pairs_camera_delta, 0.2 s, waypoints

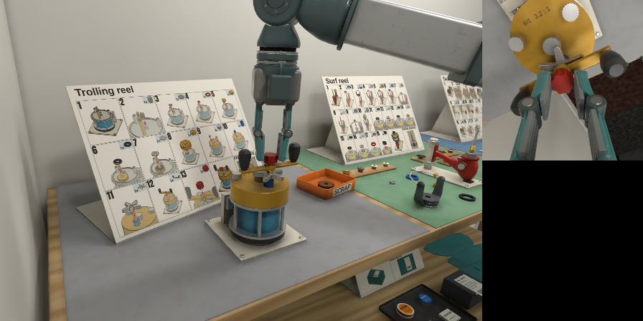R 50 -17 548, -4 95 32, 100 1 7, 24. Base. Camera 336, 3 -95 -32

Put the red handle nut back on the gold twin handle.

position x=+0 y=+3 z=+1 rotation rx=-1.1 ry=+33.1 rz=+11.2 grip=-9 | base forward=+0 left=+0 turn_left=+0.0
